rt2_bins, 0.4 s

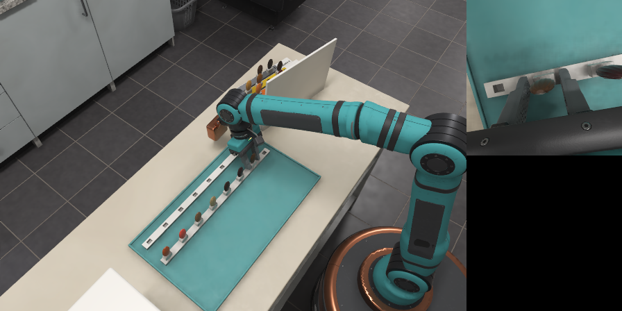R 631 195 40, -34 -5 -94, -13 99 0, 38. Base. Camera 150 753 1096, 42 -41 -81, -70 -72 0

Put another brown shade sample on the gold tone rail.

0 128 128 128 128 128 128 215 128 128 128
